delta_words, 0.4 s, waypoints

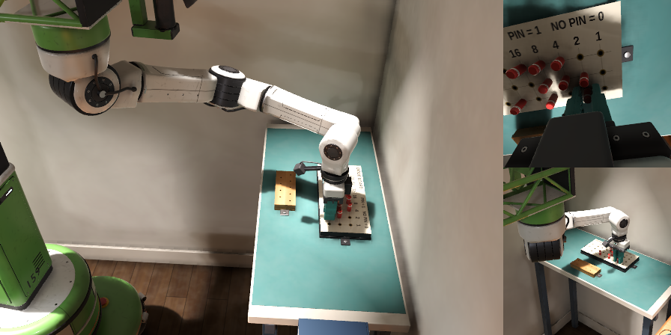R 198 915 937, 0 100 0, -7 0 -100, 18. Base. Camera 1778, -1 63 78, 100 1 0

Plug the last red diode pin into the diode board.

R left 1 up 27 tipaway 0 B500500500
